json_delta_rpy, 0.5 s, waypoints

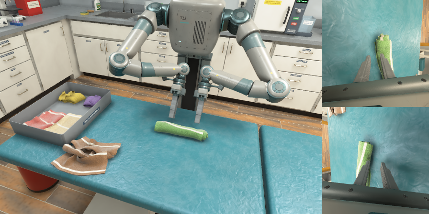R 457 -5 46, 59 0 -81, -81 -1 -59, 34. L 460 134 51, 59 0 -81, 81 0 59, 30. Base. Camera 1355 207 724, -79 -24 -56, -31 95 3

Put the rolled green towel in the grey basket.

{"right": {"position": {"x": 41.7, "y": 43.5, "z": 40.3}, "rotation": {"roll": 0.0, "pitch": 22.3, "yaw": -0.1}}, "left": {"position": {"x": 44.6, "y": 114.0, "z": 124.4}, "rotation": {"roll": 0.1, "pitch": 22.7, "yaw": -0.1}}, "base": {"forward": 0.0, "left": -0.2, "turn_left": 0.0}}
